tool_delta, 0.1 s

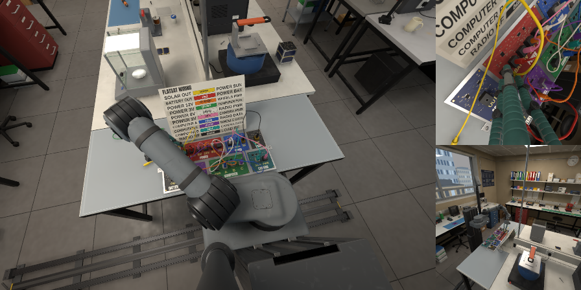R -186 787 384, 49 87 11, 85 -50 18, 27. Base. Camera 1709, 0 89 46, 100 0 0

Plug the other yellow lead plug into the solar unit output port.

R500500497
